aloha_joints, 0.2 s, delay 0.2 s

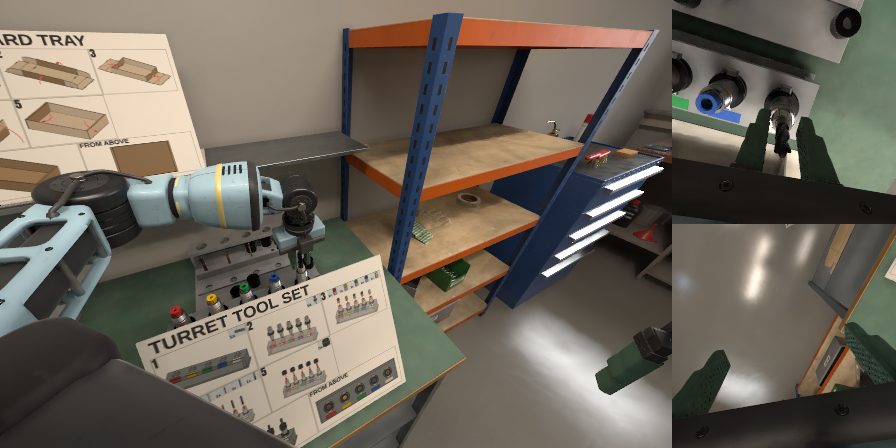R joints 91 62 -56 131 -76 112 -101, 319 -280 303, 0 1 -100, 17 99 1, 110. L joints 104 45 -100 97 -95 84 102, 500 268 165, 7 10 -99, 77 -64 -1, 26. Torso joints 502. Base. Camera 116 30 603, 76 28 -58, 34 -94 0
[1.824, 0.786, -1.745, 1.690, -1.662, 1.471, 1.786, 0.24, 1.586, 1.090, -0.971, 2.283, -1.332, 1.946, -1.756, 1.00, 0.502, 0.000, 0.000, 0.000]

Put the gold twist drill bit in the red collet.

[1.899, 0.787, -1.730, 1.692, -1.598, 1.534, 1.774, 0.24, 1.581, 1.089, -0.975, 2.281, -1.336, 1.944, -1.758, 1.00, 0.503, 0.000, 0.000, 0.000]
